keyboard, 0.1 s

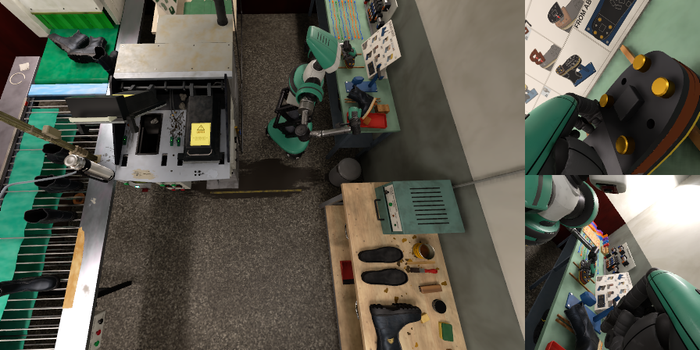R 610 1225 778, 27 87 41, 0 -42 91, 0, tips 21 44 80, 17 48 125, 7 44 74, -10 40 66, -22 38 60. L 867 1626 1658, -1 94 33, -100 -1 -1, 79, tips 19 -2 125, 21 -97 126, 4 -97 125, -13 -99 122, -28 -94 107. Base. Camera 2448, 1 96 27, 100 -1 0

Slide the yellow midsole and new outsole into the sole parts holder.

L> f4 w1 x15
